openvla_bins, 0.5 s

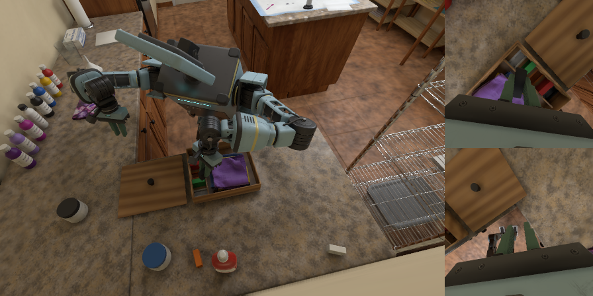R -426 -64 890, 0 69 72, -99 -12 12, 22. L -69 91 819, -15 71 69, -69 -57 44, 19. Base. Camera 1763, -5 -57 -82

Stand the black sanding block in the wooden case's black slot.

128 128 128 128 128 128 51 109 84 166 132 167 185 35 128 128 128
